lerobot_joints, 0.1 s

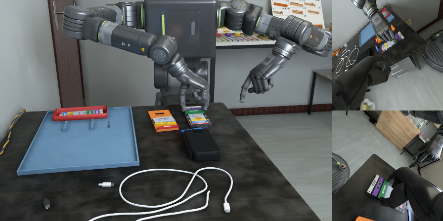R joints 103 22 -104 99 110 -44 -34, 430 56 776, 0 -1 -100, -18 98 -1, 35, tips 15 12 124, 15 80 125, 6 43 74, -10 40 66, -21 39 59. L joints 65 62 -47 107 95 -80 -35, 464 265 822, -3 11 -99, -29 95 11, 0, tips 33 -77 94, 28 -109 121, 6 -41 64, -10 -37 59, -22 -37 55. Torso joints 169. Base. Camera 1502 31 1161, -94 -6 -35, -6 100 -1
{"right_j1.pos": 102.6, "right_j2.pos": 21.5, "right_j3.pos": -104.4, "right_j4.pos": 98.6, "right_j5.pos": 109.8, "right_j6.pos": -43.6, "right_j7.pos": -33.8, "right_grip.pos": 36, "right_thumb_x.pos": 14.9, "right_thumb_y.pos": 12.2, "right_thumb_z.pos": 124.1, "right_index_x.pos": 14.9, "right_index_y.pos": 80.3, "right_index_z.pos": 125.4, "right_middle_x.pos": 6.4, "right_middle_y.pos": 43.3, "right_middle_z.pos": 74.0, "right_ring_x.pos": -9.8, "right_ring_y.pos": 40.1, "right_ring_z.pos": 65.9, "right_little_x.pos": -21.4, "right_little_y.pos": 39.2, "right_little_z.pos": 59.4, "left_j1.pos": 65.4, "left_j2.pos": 62.3, "left_j3.pos": -46.5, "left_j4.pos": 107.1, "left_j5.pos": 95.2, "left_j6.pos": -79.9, "left_j7.pos": -35.2, "left_grip.pos": 0, "left_thumb_x.pos": 33.2, "left_thumb_y.pos": -77.4, "left_thumb_z.pos": 94.5, "left_index_x.pos": 28.4, "left_index_y.pos": -109.4, "left_index_z.pos": 121.3, "left_middle_x.pos": 5.6, "left_middle_y.pos": -40.5, "left_middle_z.pos": 64.2, "left_ring_x.pos": -9.8, "left_ring_y.pos": -37.2, "left_ring_z.pos": 58.9, "left_little_x.pos": -22.1, "left_little_y.pos": -37.5, "left_little_z.pos": 54.6, "t1.pos": 169.0, "forward.pos": 0.0, "left.pos": 0.0, "turn_left.pos": 0.0}

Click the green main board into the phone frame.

{"right_j1.pos": 101.4, "right_j2.pos": 25.0, "right_j3.pos": -100.9, "right_j4.pos": 94.9, "right_j5.pos": 115.4, "right_j6.pos": -50.0, "right_j7.pos": -44.7, "right_grip.pos": 36, "right_thumb_x.pos": 14.8, "right_thumb_y.pos": 12.2, "right_thumb_z.pos": 125.1, "right_index_x.pos": 14.9, "right_index_y.pos": 80.1, "right_index_z.pos": 125.3, "right_middle_x.pos": 6.4, "right_middle_y.pos": 43.6, "right_middle_z.pos": 73.5, "right_ring_x.pos": -9.9, "right_ring_y.pos": 40.1, "right_ring_z.pos": 66.4, "right_little_x.pos": -21.2, "right_little_y.pos": 39.3, "right_little_z.pos": 59.2, "left_j1.pos": 65.3, "left_j2.pos": 62.3, "left_j3.pos": -46.6, "left_j4.pos": 107.0, "left_j5.pos": 95.1, "left_j6.pos": -79.9, "left_j7.pos": -35.2, "left_grip.pos": 0, "left_thumb_x.pos": 33.3, "left_thumb_y.pos": -77.6, "left_thumb_z.pos": 94.4, "left_index_x.pos": 28.3, "left_index_y.pos": -109.5, "left_index_z.pos": 121.3, "left_middle_x.pos": 5.7, "left_middle_y.pos": -40.3, "left_middle_z.pos": 64.7, "left_ring_x.pos": -9.7, "left_ring_y.pos": -37.2, "left_ring_z.pos": 59.5, "left_little_x.pos": -21.6, "left_little_y.pos": -37.5, "left_little_z.pos": 54.6, "t1.pos": 169.4, "forward.pos": 0.0, "left.pos": 0.0, "turn_left.pos": 0.0}
